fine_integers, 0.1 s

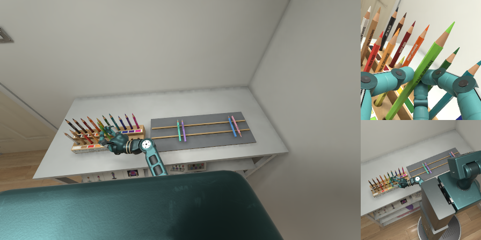R -299 484 146, -72 70 -3, 70 72 0, 8, tips 0 -19 151, 8 4 152, -8 4 153. Base. Head 85 52. Camera 37 75 717, 5 61 -79, 100 -9 0
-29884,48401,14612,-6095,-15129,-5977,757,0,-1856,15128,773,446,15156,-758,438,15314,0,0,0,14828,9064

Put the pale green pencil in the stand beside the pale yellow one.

-30020,48466,13785,-6173,-15336,-5933,0,0,-1262,14863,480,250,14979,-382,251,15129,6,0,-2,14812,9071
